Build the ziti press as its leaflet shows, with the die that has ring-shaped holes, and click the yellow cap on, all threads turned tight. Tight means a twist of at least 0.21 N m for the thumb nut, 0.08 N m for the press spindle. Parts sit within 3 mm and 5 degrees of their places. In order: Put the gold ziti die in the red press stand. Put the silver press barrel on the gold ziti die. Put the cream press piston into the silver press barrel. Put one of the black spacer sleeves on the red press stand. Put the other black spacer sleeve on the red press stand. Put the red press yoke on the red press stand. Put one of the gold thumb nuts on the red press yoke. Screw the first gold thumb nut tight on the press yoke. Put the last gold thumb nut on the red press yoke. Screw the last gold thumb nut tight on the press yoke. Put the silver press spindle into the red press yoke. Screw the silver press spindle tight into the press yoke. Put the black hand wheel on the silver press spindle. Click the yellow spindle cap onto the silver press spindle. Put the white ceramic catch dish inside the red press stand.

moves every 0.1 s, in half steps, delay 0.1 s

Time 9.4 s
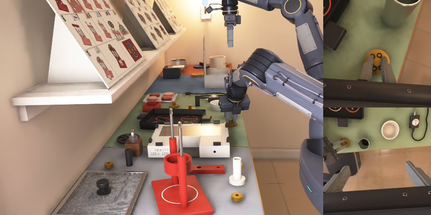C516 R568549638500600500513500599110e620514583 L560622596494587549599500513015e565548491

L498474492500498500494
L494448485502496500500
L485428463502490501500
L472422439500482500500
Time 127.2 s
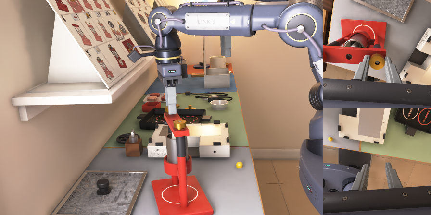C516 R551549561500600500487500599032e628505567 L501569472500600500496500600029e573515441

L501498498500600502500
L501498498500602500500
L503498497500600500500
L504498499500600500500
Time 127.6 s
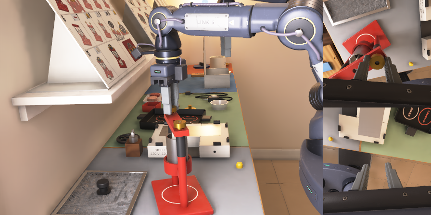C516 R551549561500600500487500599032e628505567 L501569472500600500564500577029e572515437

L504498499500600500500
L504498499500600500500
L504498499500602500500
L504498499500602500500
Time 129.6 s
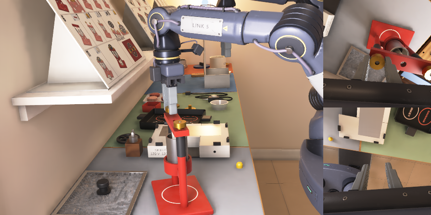C516 R551549561500600500487500599032e628505567 L500570472500600500532500405029e567519431

hold
L502498500500500500511
hold
hold
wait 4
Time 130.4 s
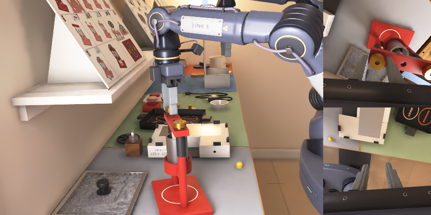C516 R551549561500600500487500599032e628505567 L500569472500600500532500405040e567520431

L504500499500470500500
L508500498500428500500
L508498498502400500500
L503498497500394500500
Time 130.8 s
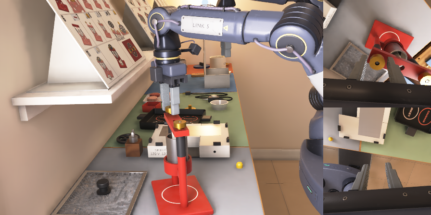C516 R551549561500600500487500599032e628505567 L501570472500600500561500421040e568518432

L501498498500392500500
L502498500500394500500
L504498499500392500500
L504498499500392500500
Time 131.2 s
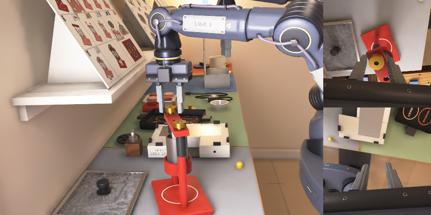C516 R551549561500600500487500599032e628505567 L501570472500600500599500489040e570517435

L504498499500394500500
L502498500500394500500
L502498500500392500500
L504498499500394500500
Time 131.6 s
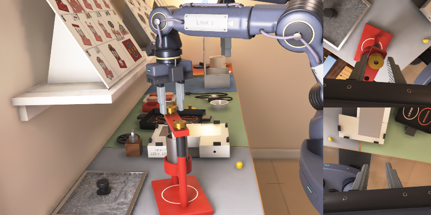C516 R551549561500600500487500599032e628505567 L501569472500600500578500562040e572515438

L503498497500394500500
L503498497500392500500
L502500500500394500500
L502500500500392500500
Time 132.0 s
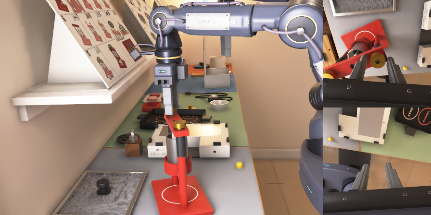C516 R551549561500600500487500599032e628505567 L501569472500600500512500599040e573514441

L502498500500392500500
L501498498500394502500
L504498499500394502500
L504498499500394500500
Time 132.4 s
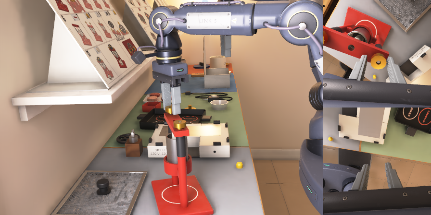C516 R551549561500600500487500599032e628505567 L501569472500600500438500578040e575513444

L502498500500394500500
L501500498500394500500
L501500498502394500500
L502498500502392500500
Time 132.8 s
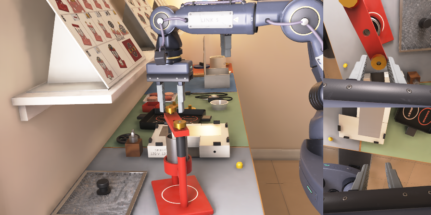C516 R551549561500600500487500599032e628505567 L501569472500600500401500512040e576513448

L502498500500392500500
L504498499498392500500
L503498497500422500500
L502498500500462500500
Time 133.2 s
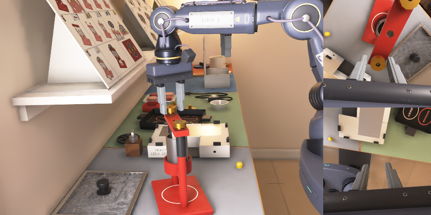C516 R551549561500600500487500599032e628505567 L502569472500600500421500439040e578513452

hold
L502500500
L502500500500502502485
hold
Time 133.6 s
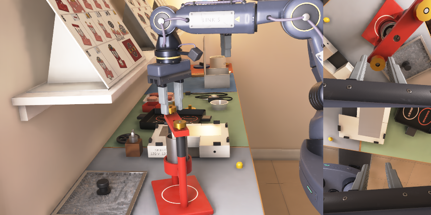C516 R551549561500600500487500599032e628505567 L501569472500600500426500432040e578513452

L504498499500500500500
hold
hold
hold
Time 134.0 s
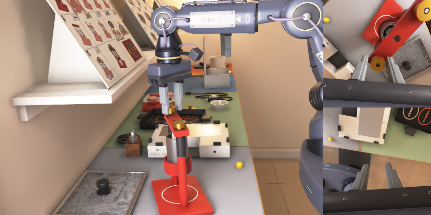C516 R551549561500600500487500599032e628505567 L501569471500600500426500432029e578513452

L504498501
L504498501500528500500
L504498501500570500500
L504498501502598500500
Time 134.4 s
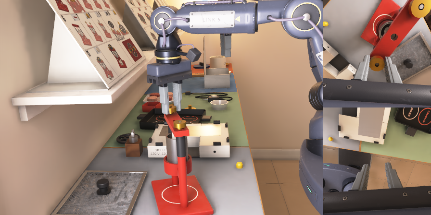C516 R551549561500600500487500599032e628505567 L501569471499600500413499451029e577513451

L504498501502608500500
L507498502500608498500
L507498502500612498500
L509498502500612498500
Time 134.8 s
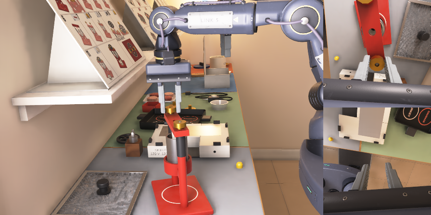C516 R551549561500600500487500599032e628505567 L501569471499600500403499526029e576513447

L511498501500612498500
L511498501501610498500
L513498501501610498500
L512498499500608498500
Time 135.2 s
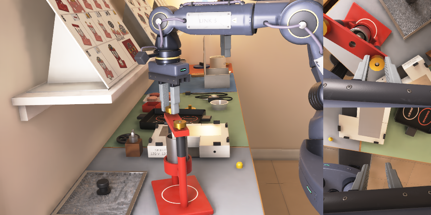C516 R551549561500600500487500599032e629505567 L500569472499600500452499588029e575513443

L512500499500610498500
L512500497499610496500
L512500497499612496500
L511500495497610497500
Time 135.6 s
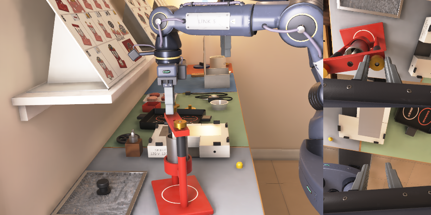C516 R551549561500600500487500599032e629505567 L500569472498600501528499596029e573514439

L511500495497610497500
L511498495497608497500
L511498495498608499500
L511498493498608499500
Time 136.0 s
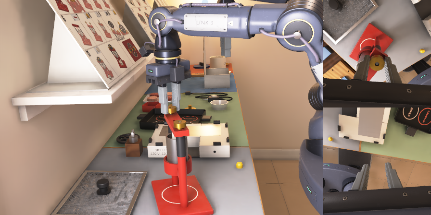C516 R551549561500600500487500599032e629505567 L500570472499600501588501547029e571515436

L511498493498608499500
L511498493498608499500
L509498494498610499500
L509498494498610499500
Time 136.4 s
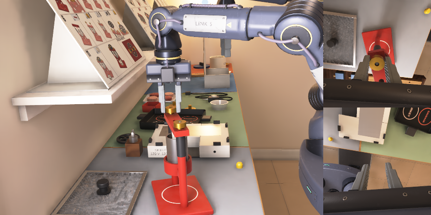C516 R551549561500600500487500599032e629505567 L501570472499600501595501470029e570517433

L509498494498608499500
L507498494498608499500
L507498494498608499500
L507498494500582500500
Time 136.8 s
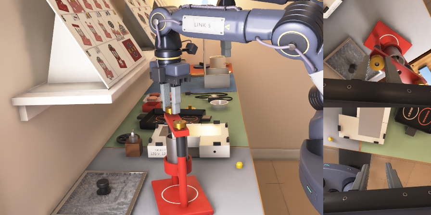C516 R551549561500600500487500599032e628505567 L501570472499600500545501411029e568519430

L505498495500538500500
hold
L505498495500502498500
hold
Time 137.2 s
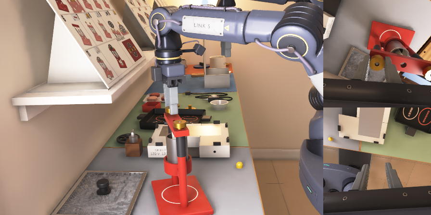C516 R551549561500600500487500599032e628505567 L501570472500600501530501405029e568519430

L501498498500500500500
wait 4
L501498498500500500511
hold
hold
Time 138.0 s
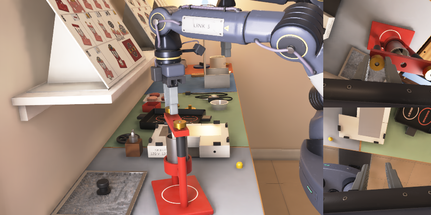C516 R551549561500600500487500599032e628505567 L501570472500600501530501405029e567519430

hold
hold
hold
L504500499500480500500
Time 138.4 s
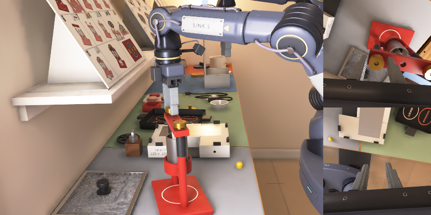C516 R551549561500600500487500599032e628505567 L501570472500600501530501405040e567519430

L506500499500438500500
L505498497500406500500
L503498497500396500500
L501498498500392500500
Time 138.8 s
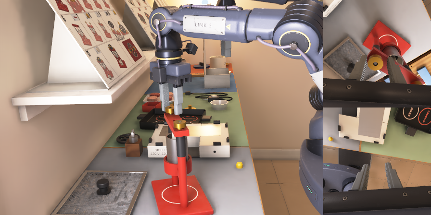C516 R551549561500600500487500599032e628505567 L501570472500600500577501437040e569518432

L502498500500390500500
L502498500500390500500
L502500500500392500500
L501498498500392500500
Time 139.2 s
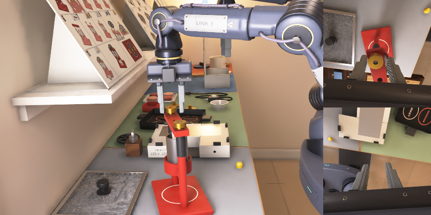C516 R551549561500600500487500599032e628505567 L501570472499600500599501513040e571516435

L503498497502394500500
L504498499502390500500
L502500500500392500500
L500500500500390500500
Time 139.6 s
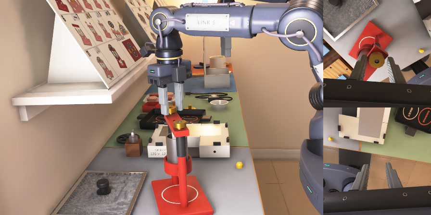C516 R551549561500600500487500599032e628505567 L501570471500600500561500580040e572515438

L502498500500392500500
L501498498500392500500
L502498500500392500500
L501500498502394500500
